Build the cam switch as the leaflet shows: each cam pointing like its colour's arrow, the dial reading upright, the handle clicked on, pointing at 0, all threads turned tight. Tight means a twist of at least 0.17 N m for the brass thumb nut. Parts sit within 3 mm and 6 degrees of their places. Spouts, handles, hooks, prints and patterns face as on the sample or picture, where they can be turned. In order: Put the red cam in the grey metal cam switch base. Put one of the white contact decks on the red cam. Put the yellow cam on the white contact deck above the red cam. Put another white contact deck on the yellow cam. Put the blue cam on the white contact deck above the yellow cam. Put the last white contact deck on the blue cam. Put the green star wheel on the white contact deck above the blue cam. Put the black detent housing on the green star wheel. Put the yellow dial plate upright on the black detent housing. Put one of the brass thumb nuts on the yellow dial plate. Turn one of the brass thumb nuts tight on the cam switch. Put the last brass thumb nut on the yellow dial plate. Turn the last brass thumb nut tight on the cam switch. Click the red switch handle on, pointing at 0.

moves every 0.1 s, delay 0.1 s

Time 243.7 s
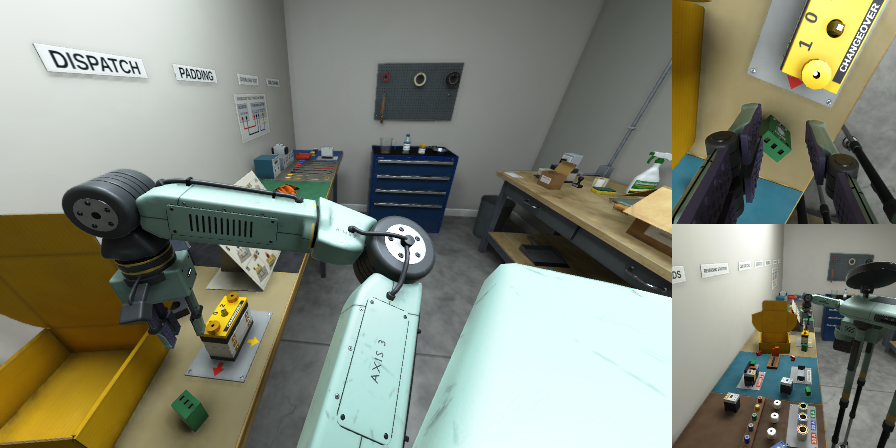C530 R432591310500600500590500544032e518554318

R491504479500460500500e489498503
R492504478500460500500e486507507
R492503479500461500500e488502505
R492503479499461500500e488498503
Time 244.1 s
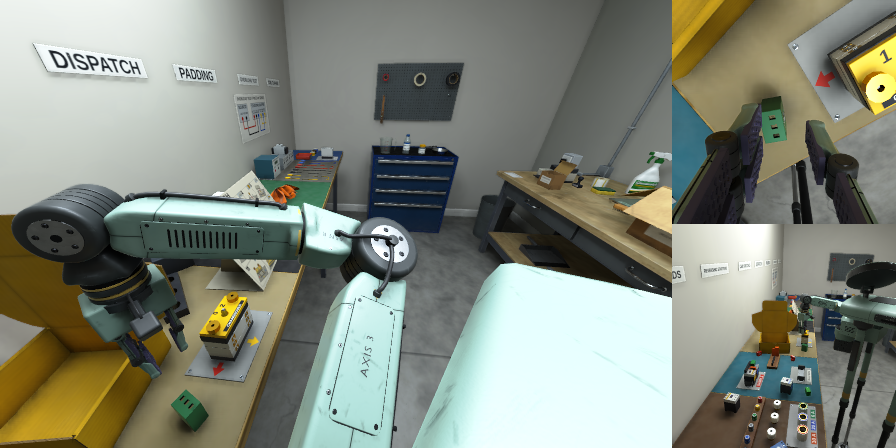C530 R429592301500600500550500587032e513554319

R492503479499461500500e485504506
R492504479500460500500e487498503
R492504480500460500500e486499503
R492503480500461500500e481508507
